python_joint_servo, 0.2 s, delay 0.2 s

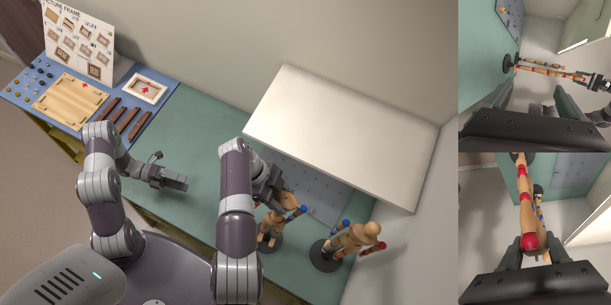R joints -29 -5 18 96 144 -90 -60, 360 -175 448, 6 -64 -76, 100 10 0, 48. L joints 40 45 39 98 -117 -87 -91, 341 167 181, 22 -97 -4, 1 -4 100, 81. Torso joints 766. Base. Camera 55 -173 1284, 39 21 -90, 49 -87 0
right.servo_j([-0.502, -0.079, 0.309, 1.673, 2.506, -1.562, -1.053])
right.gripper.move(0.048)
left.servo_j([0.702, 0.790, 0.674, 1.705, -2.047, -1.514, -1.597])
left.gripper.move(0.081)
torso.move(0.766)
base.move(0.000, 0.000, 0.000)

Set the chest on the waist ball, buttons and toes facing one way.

right.servo_j([-0.535, -0.080, 0.328, 1.698, 2.469, -1.572, -0.998])
right.gripper.move(0.039)
